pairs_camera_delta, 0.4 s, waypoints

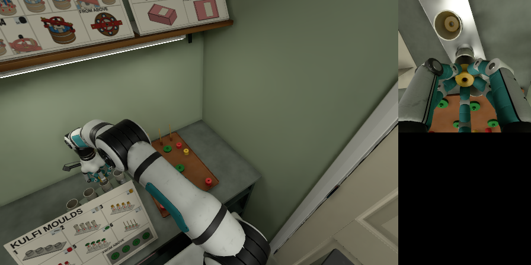R -467 208 911, 1 73 68, 47 -60 64, 27, tips 0 -21 146, 20 -7 146, 13 18 146, -12 18 146, -20 -7 146. Base. Camera 912, 0 -73 -69

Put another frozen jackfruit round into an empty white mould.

position x=-4 y=+2 z=-2 rotation rx=+0.0 ry=-0.2 rz=+0.2 grip=-15 thumb thumb_x=+0 thumb_y=+3 thumb_z=-2 index index_x=-4 index_y=+2 index_z=-1 middle middle_x=-3 middle_y=-5 middle_z=-2 ring ring_x=+1 ring_y=-4 ring_z=-2 little little_x=+4 little_y=+2 little_z=-1 | base forward=+0 left=+0 turn_left=+0.0
